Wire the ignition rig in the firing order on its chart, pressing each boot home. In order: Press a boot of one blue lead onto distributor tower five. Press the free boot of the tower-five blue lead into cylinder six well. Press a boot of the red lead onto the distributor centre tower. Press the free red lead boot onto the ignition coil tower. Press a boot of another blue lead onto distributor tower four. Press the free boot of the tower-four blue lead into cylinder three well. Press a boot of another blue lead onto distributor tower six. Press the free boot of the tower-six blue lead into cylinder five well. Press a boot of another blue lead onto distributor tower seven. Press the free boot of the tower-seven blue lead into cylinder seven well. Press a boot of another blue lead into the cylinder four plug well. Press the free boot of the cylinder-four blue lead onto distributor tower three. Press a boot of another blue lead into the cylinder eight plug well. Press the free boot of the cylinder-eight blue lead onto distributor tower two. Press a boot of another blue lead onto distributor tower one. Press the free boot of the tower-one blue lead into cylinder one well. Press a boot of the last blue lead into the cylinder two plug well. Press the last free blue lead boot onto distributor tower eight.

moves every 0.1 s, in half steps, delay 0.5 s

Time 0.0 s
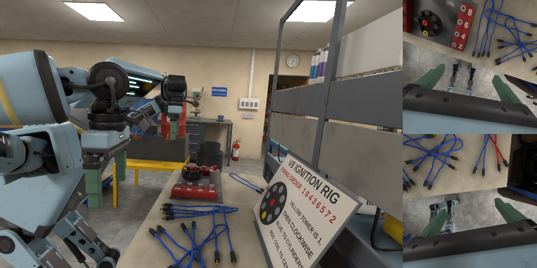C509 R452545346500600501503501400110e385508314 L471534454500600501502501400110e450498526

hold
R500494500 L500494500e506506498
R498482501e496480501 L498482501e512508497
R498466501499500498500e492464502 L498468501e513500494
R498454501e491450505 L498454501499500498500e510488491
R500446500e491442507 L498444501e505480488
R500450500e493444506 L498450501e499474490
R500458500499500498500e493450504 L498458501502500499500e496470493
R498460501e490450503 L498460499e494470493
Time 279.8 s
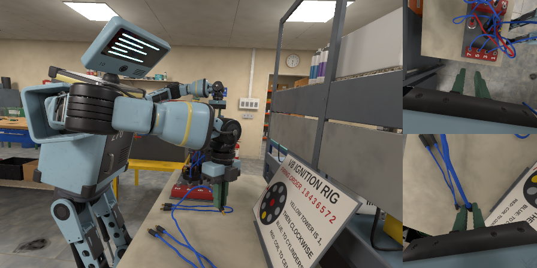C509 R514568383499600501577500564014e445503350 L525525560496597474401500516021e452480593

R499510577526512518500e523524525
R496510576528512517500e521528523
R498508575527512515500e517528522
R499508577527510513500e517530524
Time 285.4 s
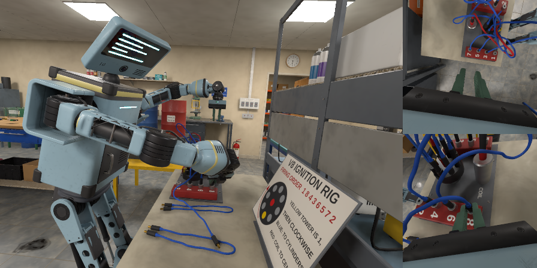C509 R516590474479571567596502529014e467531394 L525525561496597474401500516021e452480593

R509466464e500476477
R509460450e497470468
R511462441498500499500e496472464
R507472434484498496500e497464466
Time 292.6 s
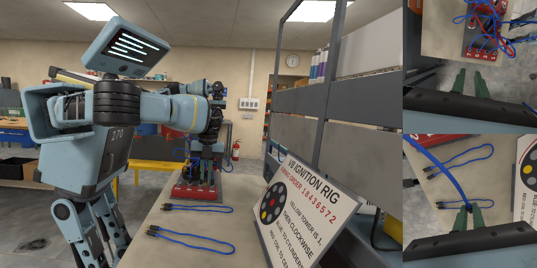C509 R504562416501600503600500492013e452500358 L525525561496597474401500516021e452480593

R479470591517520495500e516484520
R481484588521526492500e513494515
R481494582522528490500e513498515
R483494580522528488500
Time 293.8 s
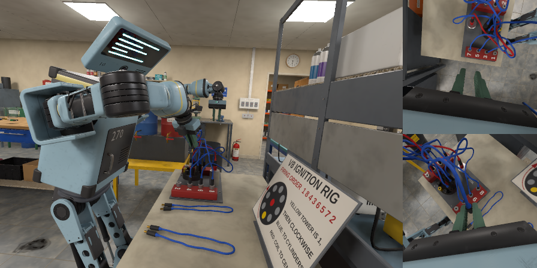C509 R491544462532585542580499440013e454494363 L525525561496597474401500516021e452480593

R480542593508514492500e533536613
R481548588508516490500e525542613
R481558582507518488500e517552614
R486560577507516488500e505554607
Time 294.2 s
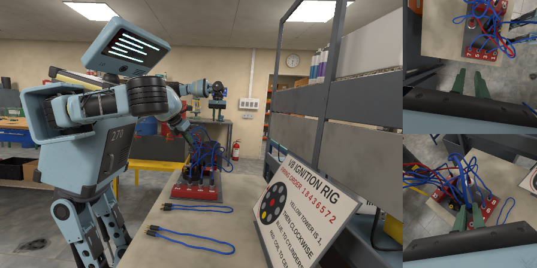C509 R487545482550575543566500425014e463494378 L525525560496597474401500516021e452480593

R496558561506510492500e497548580
R504556545503506497500e496542553
R512554530e495536535
R517552522e496532522
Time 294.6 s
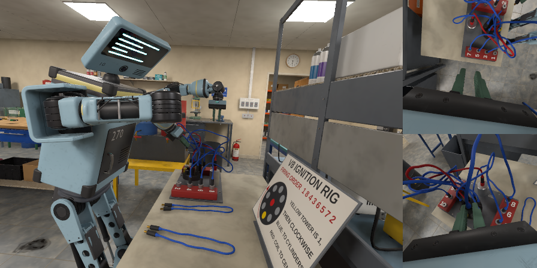C509 R482555502559569541557500418014e471502403 L525525561496597474401500516021e452480593

R519548516e495528514
R517544510
R511524503
R502508501
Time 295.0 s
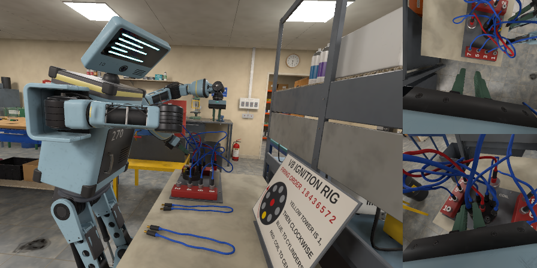C509 R481567515566565539551500414014e471512421 L525525561496597474401500516021e452480593

hold
hold
hold
hold
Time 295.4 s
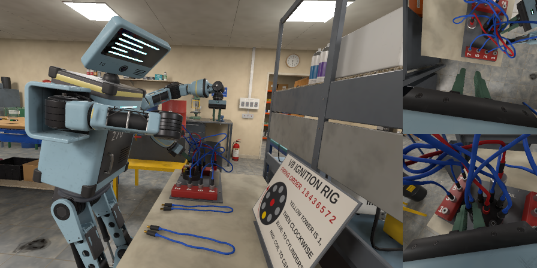C509 R485577518566565539551500414014e470519425 L525525561496597474401500516021e452480593

hold
hold
R497508497
R495518495
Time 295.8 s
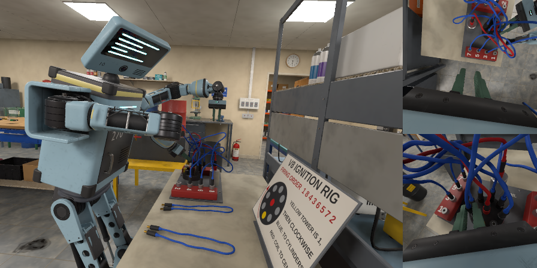C509 R485577518565565539551501414014e469520425 L525525561496597474401500516021e452480593

R495520497499500498500
R498518501
R501518502
R500522500
R500524500e499508504
R500526500
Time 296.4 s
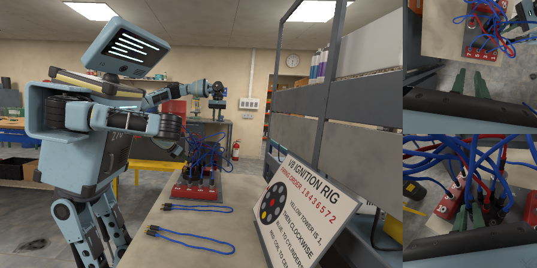C509 R484579518565565539551501414014e469521425 L525525561496597474401500516021e452480593

R502524499
hold
R500508500
R500498500
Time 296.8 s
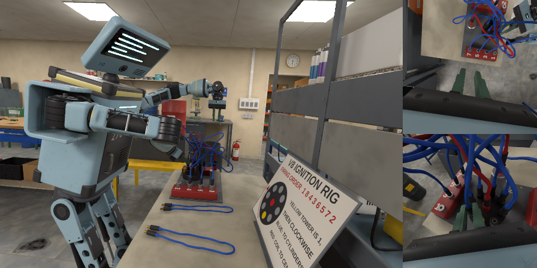C509 R484582518566564539551500414014e469523425 L524525560496597474401500516021e452480593

hold
hold
R499496498
hold
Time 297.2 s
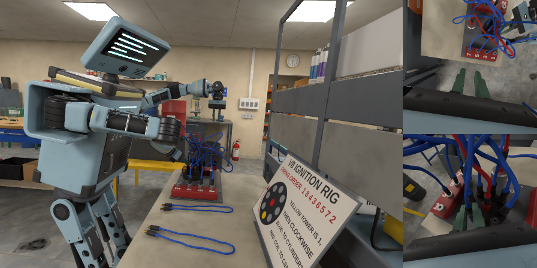C509 R484584518567563540551500414014e469524426 L524525560496597474401500516021e452480593

hold
R499496498500500500510
R499496498500500500508
hold
